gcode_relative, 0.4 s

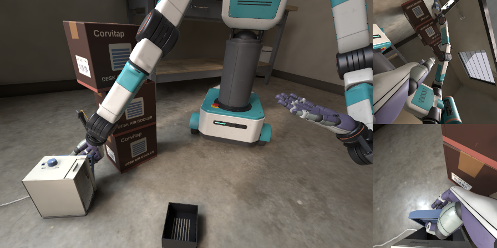R 517 -543 121, 51 -64 -58, -79 -6 -61, 36, tips 15 23 122, 21 73 123, 4 75 123, -13 73 119, -28 75 107. L 420 187 456, 4 -35 93, 33 89 32, 27, tips 56 -104 74, 27 -141 92, 5 -150 97, -17 -142 92, -40 -121 80. Camera 919 -44 575, -85 -19 -49, -24 97 5

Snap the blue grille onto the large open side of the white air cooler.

T1 G91 G1 X-0.4 Y-0.7 Z1.9 A-0.1 B-2.5 C-3.3 S43.3
T1 M100 (thumb) -0.1 -2.8 0.0
T1 M100 (index) 0.0 3.4 0.0
T1 M100 (middle) 0.0 3.6 0.0
T1 M100 (ring) 0.0 2.7 0.0
T1 M100 (little) -0.1 3.4 -0.6
T2 G91 G1 X0.0 Y0.0 Z0.0 A0.0 B0.0 C0.0 S26.7
